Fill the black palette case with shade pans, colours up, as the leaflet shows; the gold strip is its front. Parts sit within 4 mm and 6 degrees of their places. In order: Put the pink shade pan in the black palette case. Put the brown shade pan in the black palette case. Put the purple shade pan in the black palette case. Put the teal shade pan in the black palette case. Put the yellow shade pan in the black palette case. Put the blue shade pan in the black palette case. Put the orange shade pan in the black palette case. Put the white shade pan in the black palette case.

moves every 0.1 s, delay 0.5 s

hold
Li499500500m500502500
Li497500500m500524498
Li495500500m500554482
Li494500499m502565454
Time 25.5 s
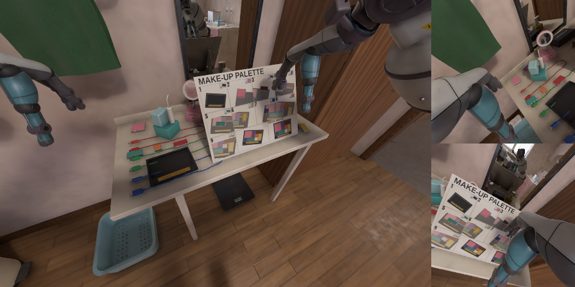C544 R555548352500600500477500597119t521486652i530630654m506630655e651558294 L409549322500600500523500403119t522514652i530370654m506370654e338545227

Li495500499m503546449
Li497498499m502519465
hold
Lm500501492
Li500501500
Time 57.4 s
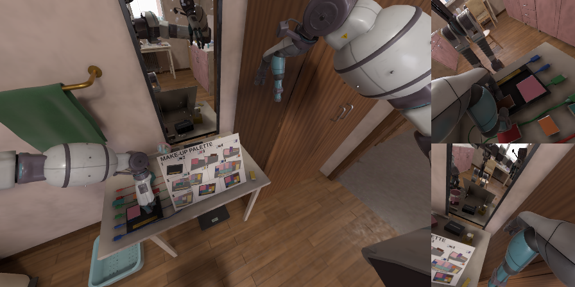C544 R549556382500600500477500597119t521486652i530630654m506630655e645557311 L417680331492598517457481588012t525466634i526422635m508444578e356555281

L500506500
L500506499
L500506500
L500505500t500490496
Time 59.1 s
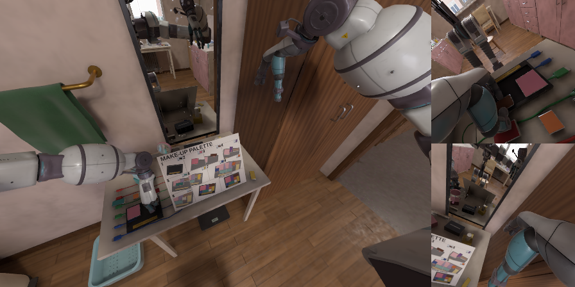C544 R549556381500600500477500597119t521486652i530630654m506630655e645557311 L419686332495600509457490590012t525465634i526422635m508444578e361561285

Li500497500m500501504
Lt500499500m500501507
Lm500500507
Lm500500508
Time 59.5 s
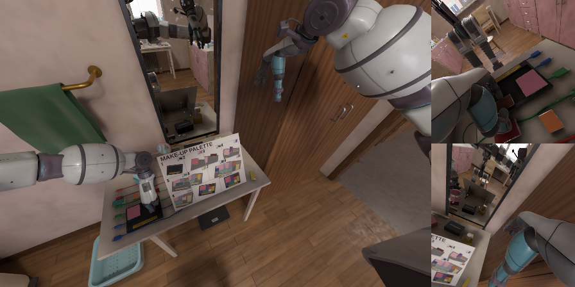C544 R549556381500600500477500597119t521486652i530630654m506630655e645557311 L419686332495600509457490590015t525468634i526420635m508444578e361561285

Lm500500507
Lm500501506
hold
L500499500
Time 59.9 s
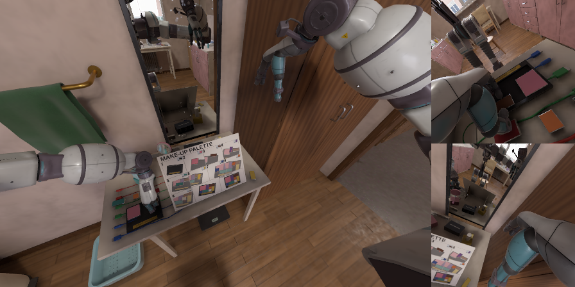C544 R549556381500600500477500597119t521486652i530630654m506630655e645557311 L419686332495600509457490590016t525468634i526417635m508445584e361561285

L500494500
L500487500
L500477500
L500470500e493482495
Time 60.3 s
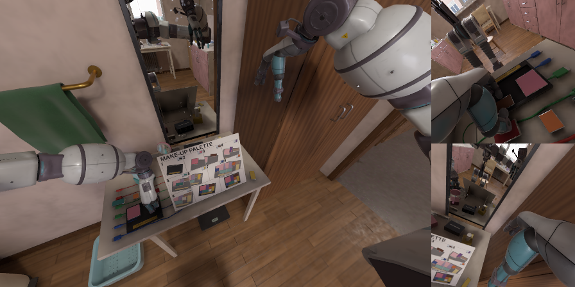C544 R549556381500600500477500597119t521486652i530630654m506630655e645557311 L419686332495600509457490590016t525467634i526417635m508446592e361561285

L501467500e493480495
L501469500e494482495
L500476500e495487496
L500484500e497491497
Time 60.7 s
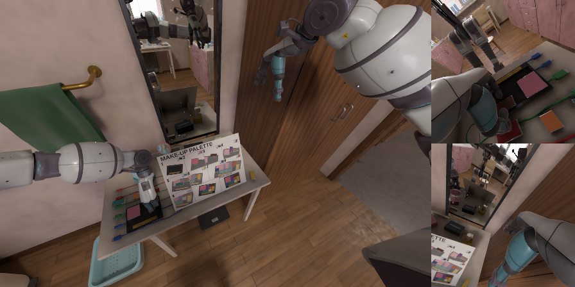C544 R549556381500600500477500597119t521486652i530630654m506630655e645557311 L419682332495599509457490590016t525467634i526417635m508446593e360559285

L500493500
hold
hold
hold
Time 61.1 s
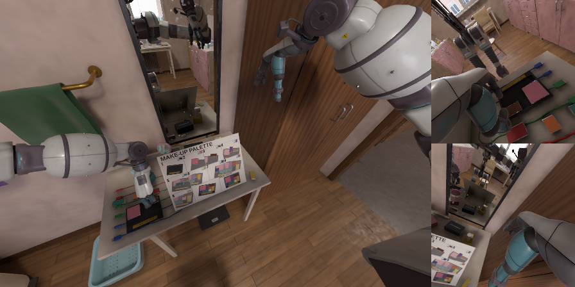C544 R549556382500600500477500597119t521486652i530630654m506630655e645557311 L419669332495599509457490590016t525467634i526417635m508446593e357552282

hold
Lt515494502i499490504m500499507
Lt544472499i500459510m498486538
Lt557449486i505429500m497434561
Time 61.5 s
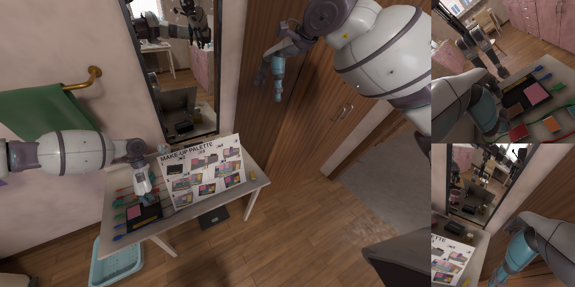C544 R549556382500600500477500597119t521486652i530630654m506630655e645557311 L419666332495600509457490590016t525467634i526417635m508446593e356549282

Lt543433468i509430485m498381532
Lt507433459i511452476m500384489
Lt485452467i508479484
Lt486478485i504491491
Lt492492495m500495494
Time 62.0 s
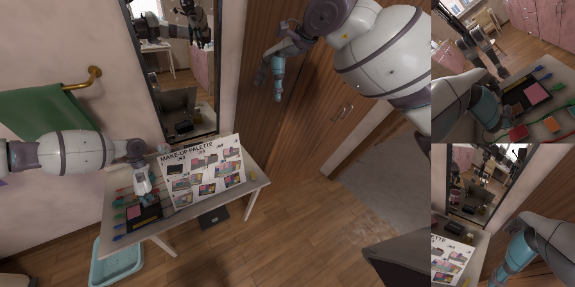C544 R549556382500600500477500597119t521486652i530630654m506630655e645557311 L419666332495600509457490590016t545459637i525401642m508445608e356550282

L499500499t496498500
L495498495500496500500t499500500
L490496489501492500500t498500501
L482493480502486501500
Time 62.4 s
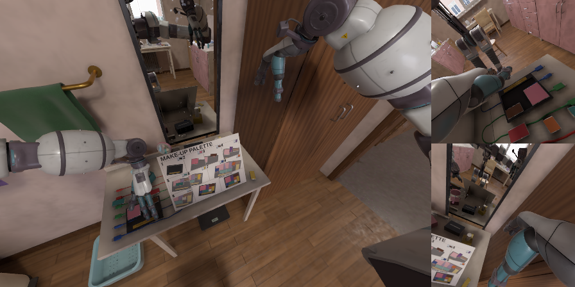C544 R549556382500600500477500597119t521486652i530630654m506630655e645557311 L419666332495600509457490590038t582379595i536326624m506315631e356550282

L475491474503480502500e472490456
L466487469503473502500e467487442
L459485469503468503500e466488431
L455485473503465503500e470491427
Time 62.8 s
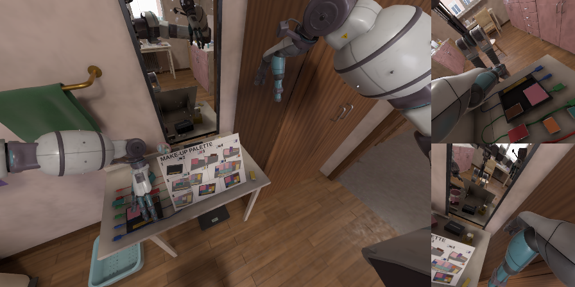C544 R549556382500600500477500597119t521486652i530630654m506630655e645557310 L418666331495600508455490589035t573372591i537323620m506310626e355549280

L454484480503465504500e477492431
L454483489502466504500e484498438
L454484495501466504500e489504446
L452485502500465505500e493502457
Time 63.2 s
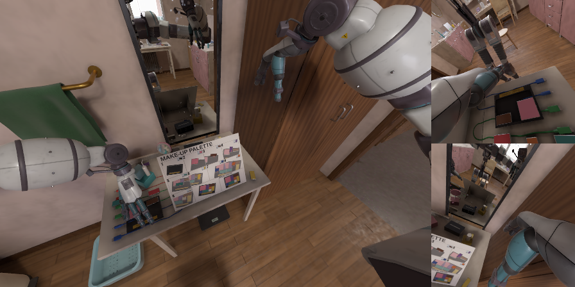C544 R549556382500600500477500597119t521486652i530630654m506630655e645557310 L408662322489599510433485572035t573372592i537323620m506310625e344546263

L450485509500465506500e496499469
L449484518500466506500e498495481
L451485523499467505500e499495492
L458490524499472504500e500496502
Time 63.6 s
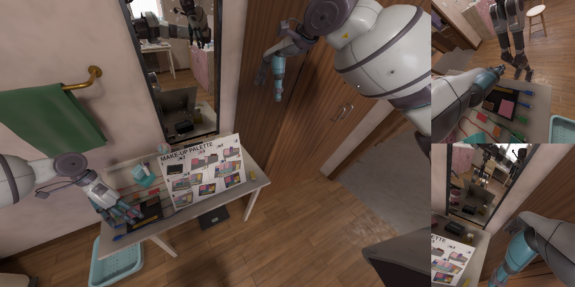C544 R549556382500600500477500597119t521486652i530630654m506630655e645557311 L389655313479598506407478530035t573372592i537323620m506310625e334543234

L466494522499478504500e501497508
L477498517499485503500
L487502511500492502500
L495504504500497502500
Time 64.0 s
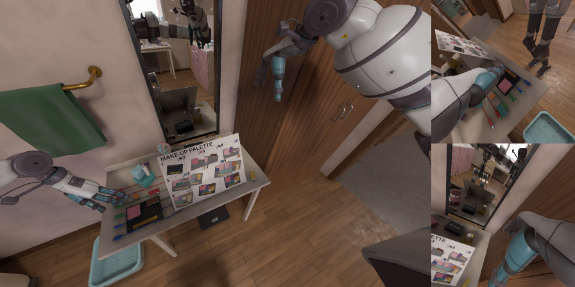C544 R549556382500600500477500597119t521486652i530630654m506630655e645557311 L367648316472596493406471480035t573372592i537323620m506310625e332543220

hold
hold
L500500500
L500501500
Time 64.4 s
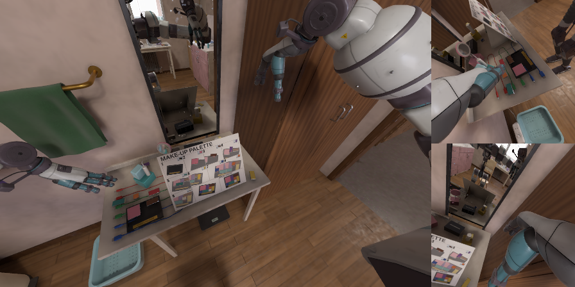C544 R548556382500600500477500597119t521486652i530630654m506630655e645557311 L352645324472594481420467450035t573372592i537323620m506310625e333542222

L498506498500502501500
L497512495499504502500
L495520492497507504500
L493527489496509506500
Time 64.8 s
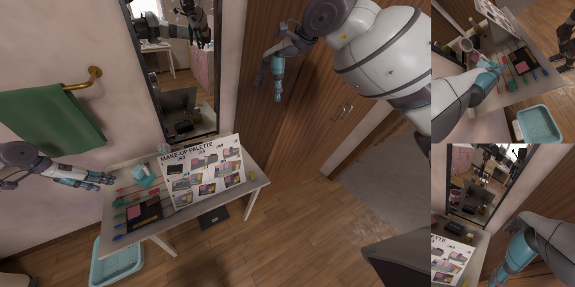C544 R548556382500600500477500597119t521486652i530630654m506630655e645557311 L351646325471594481422465448035t573372592i537323620m506310625e333542223

L491536486496511508500e501504511
L491539485497512509500
L494536489498510507500
L497526495499505503500e502513507
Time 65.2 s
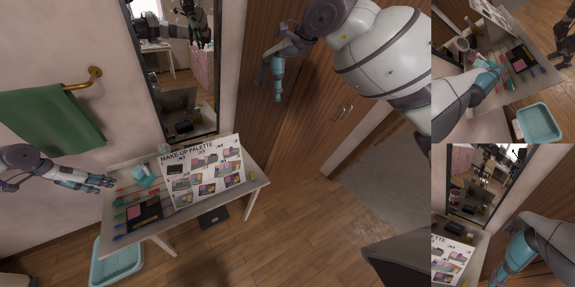C544 R548557382500600500477500597119t521486652i530630654m506630655e645557311 L350649324469593481421463452035t573372592i537323620m506310625e333542224

L499519497499502501500e502512505
L500513498
L500508500
L500507500
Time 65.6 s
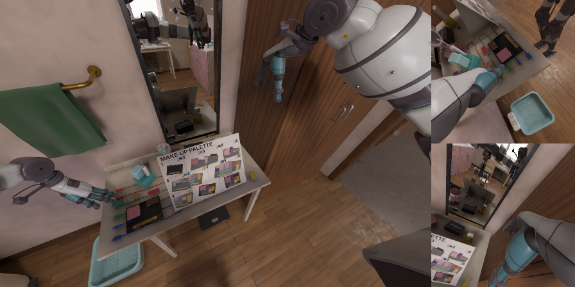C544 R549556381500600500477500597119t521486652i530630654m506630655e645557310 L346664317455588482419452467035t573372592i537323620m506310625e333544228

hold
Lm500500501
hold
hold
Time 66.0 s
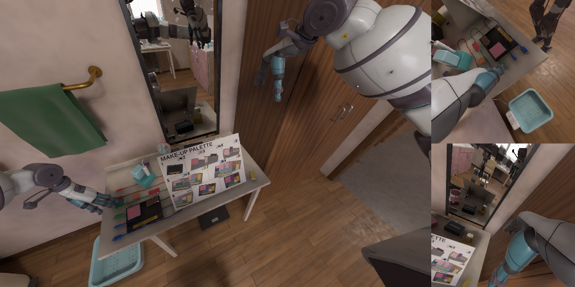C544 R549556382500600500477500597119t521486652i530630654m506630655e645557311 L345671317453587482419450470035t573372592i537323620m506310625e334549231

L503503501m500499499
L506504503m501500500
L511503504m500501501
L514503505
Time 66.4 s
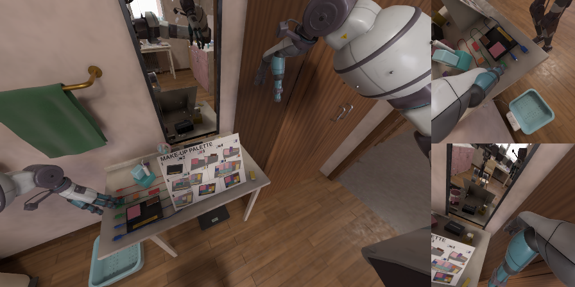C544 R549556382500600500477500597119t521486652i530630654m506630655e645557311 L345672317454587483418451470035t573372592i537323620m506310625e334549231

L515503505m500500499
L514503505
L511502504m500501500
L507502503
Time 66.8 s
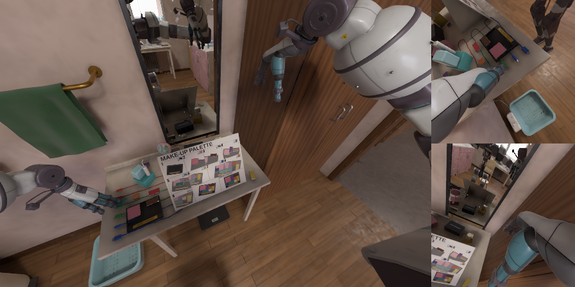C544 R549556382500600500477500597119t521486652i530630654m506630655e645557311 L347673318455588483418452469035t573372592i537323620m507309625e334550232

Lm500502501
Lm500502502
hold
Lm500501502
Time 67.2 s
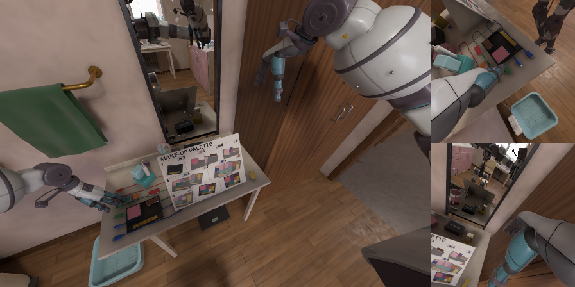C544 R549556382500600500477500597119t521486652i530630654m506630655e645557311 L352673320455588483418452469035t573372592i537323620m506310625e335550234

L501501500m500502502
L501496499m500502503
L503488499499499502500m500502503
L508476500499496502500e498489496
L514464500499493501500m500498498e498485494
L522454499499489500500m500497497e497485488
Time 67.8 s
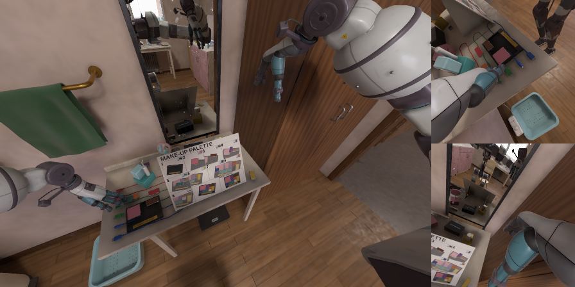C544 R549556382500600500477500597119t521486652i530630654m506630655e645557311 L354673321455588484418452469034t573372592i537323620m506311626e335550235

L529448499499485499500e498485489
L535448499498482499500
L537448501498480499500
L538450502498477499500
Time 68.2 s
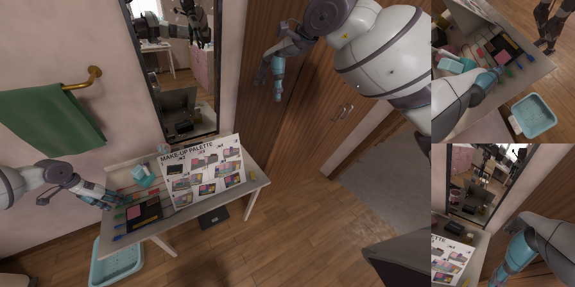C544 R549556381500600500477500597119t521486652i530630654m506630655e645557311 L356668320454587482419451468033t573372592i537323620m506313629e335548233

L539451505499475498500e501486503
L540452508499473498500
L540455510499470498500
L539460515499465497500
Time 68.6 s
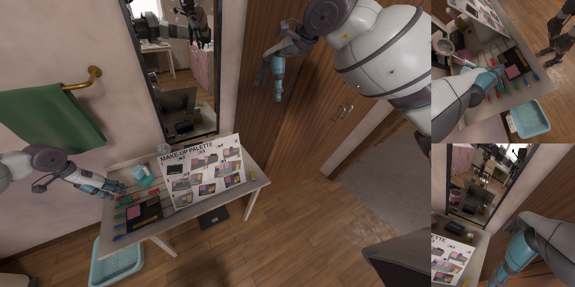C544 R549556382500600500477500597119t521486652i530630654m506630655e645557311 L367647319459587473427451452035t573372592i537323620m506310626e333542228

L536466520499462497500e505486520
L530476526500461497500e506486522
L525486529500461497500e507489524
L518497533501461497500
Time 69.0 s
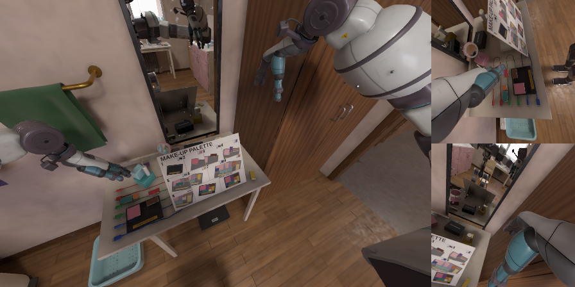C544 R549556382500600500477500597119t521486652i530630654m506630655e645557311 L384626321473588460447452430035t573372592i537323620m506310626e334536229

L511509537501461498500
L503520542502462498500
L497530545502463499500e510505530
L492538544502465499500e511508531
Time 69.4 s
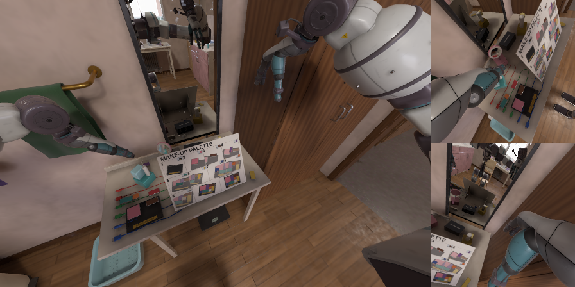C544 R549556381500600500477500597119t521486652i530630654m506630655e645557311 L400611328500588452488452413035t573372592i537323620m506310626e335531236

L489541543503469500500e512512531
L486545538502473500500e511517528
L485543536503476500500e512517527
L483544534503479500500e513519526
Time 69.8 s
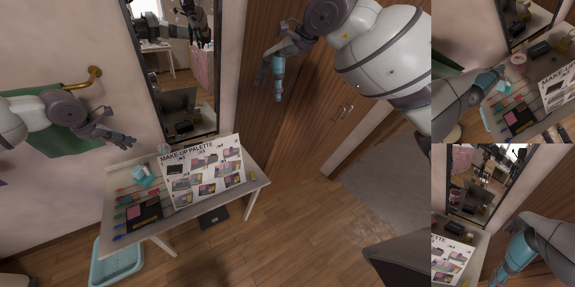C544 R549556381500600500477500597119t521486652i530630654m506630655e645557311 L407613344529588462536453419035t573372592i537323620m506310626e339530248

L484543532502481501500e514520525
L486539527502484501500e513519522
L489532520502488501500e510516517
L491523513502492501500e507511511
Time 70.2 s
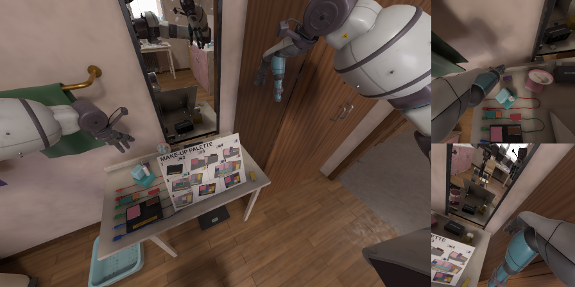C544 R549556381500600500477500597119t521486652i530630654m506630655e645557311 L403630363544588480567453443035t573372592i537323620m506310626e344534261

L494516507501496501500
L497508503501498501500
hold
L500501500
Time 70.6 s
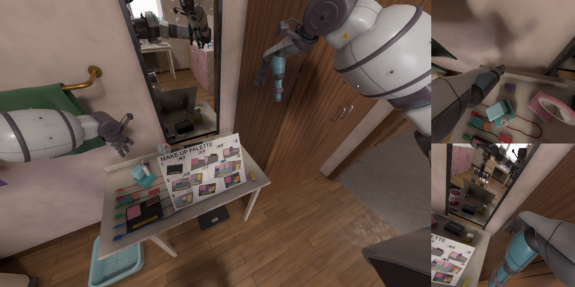C544 R549556382500600500477500597119t521486652i530630654m506630655e645557311 L398647377548588494580454463035t573372592i537323620m506310626e350542272

hold
hold
hold
L506501499499501500500
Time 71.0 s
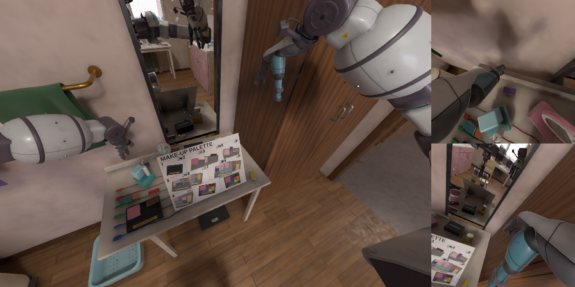C544 R549556382500600500477500597119t521486652i530630654m506630655e645557311 L395654381547588499583455469035t573372592i537323620m506310626e352546275

L513504498499503500500
L522509496498507501500
L527515494496511501500
L531523494494516500500
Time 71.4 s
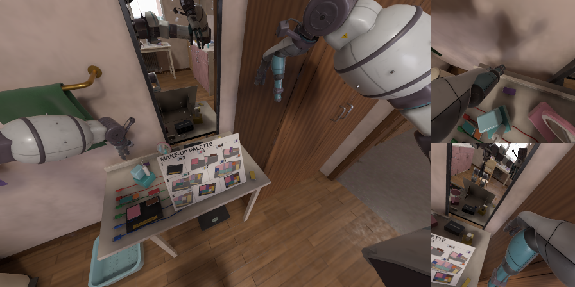C544 R549556381500600500477500597119t521486652i530630654m506630655e645557311 L395654381547588499584455469035t573372592i537323620m506310626e352546275

L530530494492519500500e519512523
L523529495492516501500e519511522
L514522498494510501500e515510517
L508515499497505501500e509508510
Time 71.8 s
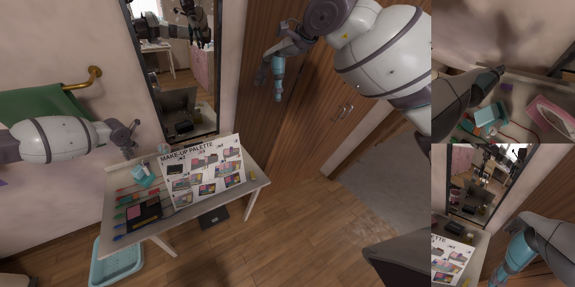C544 R549556382500600500477500597119t521486652i530630654m506630655e645557311 L402657380546588494582455464035t573372592i537323620m506310626e353547277

L504510499499503500500e505505505
L501507500
L499507500
hold
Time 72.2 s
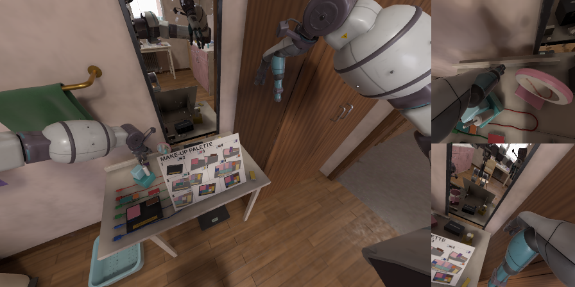C544 R549556382500600500477500597119t521486652i530630654m506630655e645557311 L412668377542587474572451451035t573372592i537323620m506310626e360552286

hold
hold
hold
L499503500499498498500
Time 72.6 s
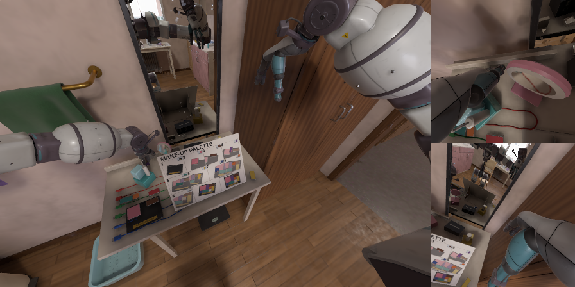C544 R549556382500600500477500597119t521486652i530630654m506630655e645557311 L414672377540587471570450449035t573372592i537323620m506310626e363554289

L498503501499496498500
L497503502499494498500
L496503503498492498500
L496503504498489498500
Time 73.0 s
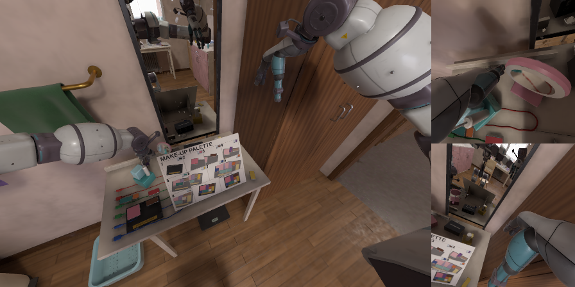C544 R549556382500600500477500597119t521486652i530630654m506630655e645557311 L413672377539588472571452449035t573372592i537323620m506310626e363554289

L495503505499487498500m497501501
L495503506499486498500
L495502507498485497500e503502503
L495502508498485497500m496502502
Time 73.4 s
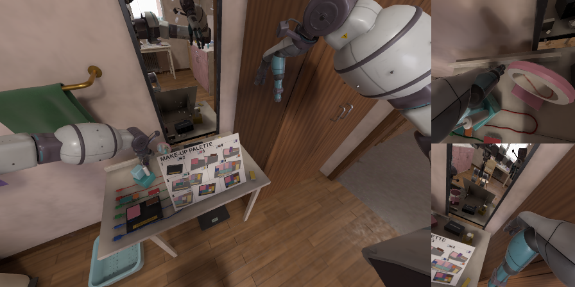C544 R549556382500600500477500597119t521486652i530630654m506630655e645557311 L413672378540588474574452453035t573372592i537323620m508310625e363555289

L494503508499485498500
L494503508499484498500m496502502
L492503508499483498500
L490503507499483497500
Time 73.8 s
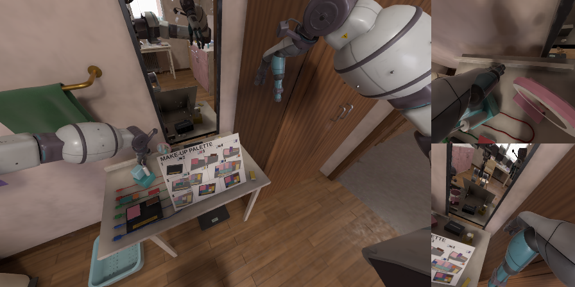C544 R549556382500600500477500597119t521486652i530630654m506630655e645557311 L411673381544588482581452466035t573372592i537323620m508310625e364556290

L488503505499484498500m497502502
L484503497499487498500e495501494
L481503490500490497500m497502502e489499488
L478503483500494497500m497501501e483498482
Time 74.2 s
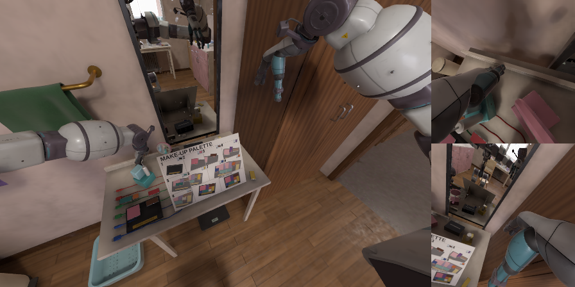C544 R549556381500600500477500597119t521486652i530630654m506630655e645557311 L409672385547588492586452484035t573372592i537323620m507310625e366556292

L478503478m498500501
L482504479
L485503483
L489503488
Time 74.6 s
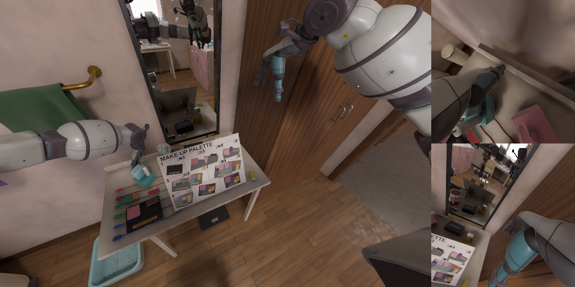C544 R549556381500600500477500597119t521486652i530630654m506630655e645557311 L404672386548588501588452501034t573372592i537323620m506312626e366557292

L493503492
Lm499501501
hold
hold
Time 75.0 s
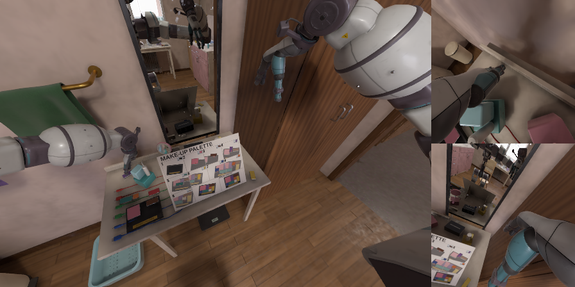C544 R549556381500600500477500597119t521486652i530630654m506630655e645557311 L396672379548588503588452504035t573372592i537323620m505311626e360555285

L500498498
L500491498m499500500
L499482499
L499475501m500500499e495486495
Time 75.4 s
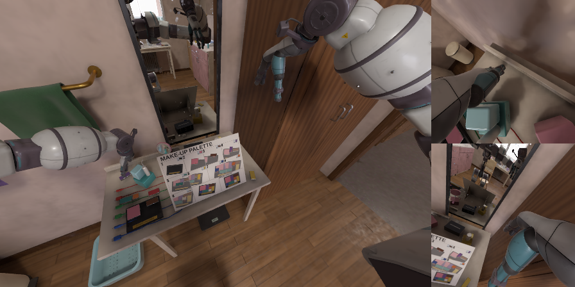C544 R549556381500600500477500597119t521486652i530630654m506630655e645557311 L394672376548588502588452504035t573372592i537323620m506311626e357555282

L500478500m501499499
L501486500
L501495500
L500499500
hold
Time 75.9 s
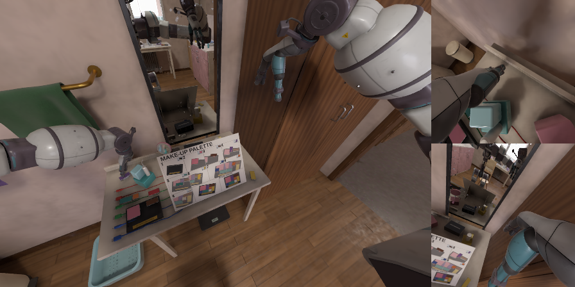C544 R549556381500600500477500597119t521486652i530630654m506630655e645557310 L394668375549587503587451504035t573372592i537323620m505311627e356553279

hold
L500500500
Lt512509505i497506506m500507507
Lt527539525i491519519m499553529
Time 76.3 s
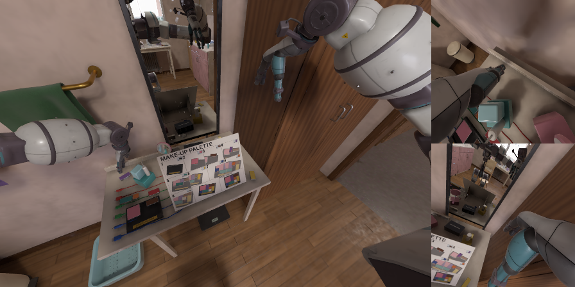C544 R549556381500600500477500597119t521486652i530630654m506630655e645557311 L394662376550587503587450504035t573372592i537323620m506310625e354549279

Lt517574546i487530524m500611513
Lt475601555i489538524m502616465
Lt429602536i493529515m503573443
Lt437562515
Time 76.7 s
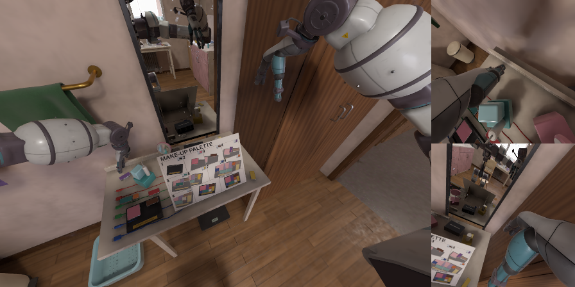C544 R549556381500600500477500597119t521486652i530630654m506630655e645557311 L394662376550587503586450504035t573372592i537323620m506310626e354549279

Lt460534498m501504486
Lt486514496m501501493
Lt492502499i500502501
L501498503t496493501i500505502m500500497
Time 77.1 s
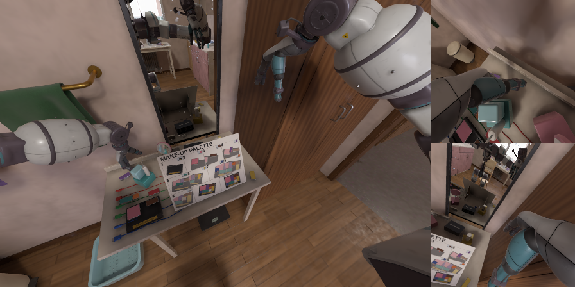C544 R549556381500600500477500597119t521486652i530630654m506630655e645557311 L394662376550587503586450504035t591444639i524357647m506422638e354549278

L503495505500499500500t498489501i500508502
L505489509t500489500i500510501
L507482510501500501500t500490500i500509500
L509469507502502502500t500490500i500507499e500483500
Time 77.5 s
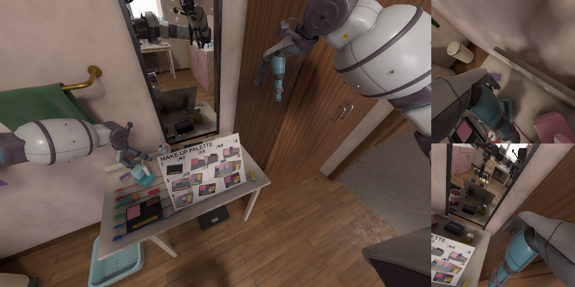C544 R549556381500600500477500597119t521486652i530630654m506630655e645557311 L394662376550587503586450504083t525511653i521370653m508446596e354549279

L511457501503505502500t500490499i500507499e495476494
L510451492503508502500t501491495i500509500e490474487
L509454483502510502500t501490488i500510495e487476481
L507455477503511502500t502490484i501510490e485477475
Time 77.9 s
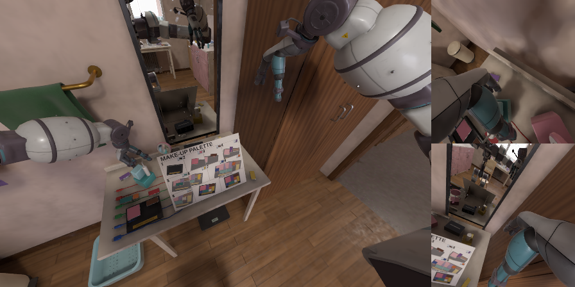C544 R549556381500600500477500597119t521486652i530630654m506630655e645557311 L395659378550587503586450505067t521501654i521381656m508446593e355549280

L506455474503512502500i502509485e484478471
L505458469503514502500t501495492i502508486e483482468
L505459466503515502500t500495496i501504492e482484464
L504457462503516501500i501504496e482486459
